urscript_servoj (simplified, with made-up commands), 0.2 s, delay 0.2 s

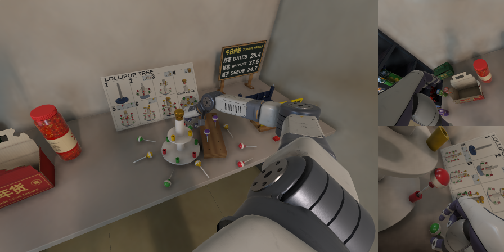R joints 26 71 -38 74 86 -36 -38, 553 -576 30, 10 -23 -97, 92 39 0, 23, tips 15 20 125, 15 73 126, 6 44 74, -10 40 66, -21 39 60. L joints 117 18 -74 67 76 -98 47, 624 80 547, 0 0 -100, -100 0 0, 96, tips 15 12 123, 21 -106 124, 4 -106 125, -13 -107 122, -28 -104 102. Torso joints 693. Base. Head -48 42. Camera 106 -63 631, 50 -56 -67, -75 -66 0
right: servoj([0.4487, 1.2415, -0.6629, 1.2865, 1.5061, -0.6337, -0.6675])
right: rq_move(193)
right: set_thumb([0.015, 0.020, 0.125])
right: set_index([0.015, 0.073, 0.126])
right: set_middle([0.006, 0.044, 0.074])
right: set_ring([-0.010, 0.040, 0.066])
right: set_little([-0.021, 0.039, 0.060])
left: servoj([2.0488, 0.3182, -1.2869, 1.1752, 1.3327, -1.7184, 0.8171])
left: rq_move(0)
left: set_thumb([0.015, 0.012, 0.123])
left: set_index([0.021, -0.106, 0.124])
left: set_middle([0.004, -0.106, 0.125])
left: set_ring([-0.013, -0.107, 0.122])
left: set_little([-0.028, -0.104, 0.102])
set_torso([0.693])
set_base([0.000, 0.000, 0.0000])
set_head([-0.8438, 0.7272])

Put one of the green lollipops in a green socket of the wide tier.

right: servoj([0.4729, 1.2338, -0.7141, 1.2615, 1.5308, -0.6050, -0.6889])
left: servoj([2.0504, 0.3169, -1.2866, 1.1719, 1.3332, -1.7192, 0.8153])
set_torso([0.692])
set_head([-0.8410, 0.7273])
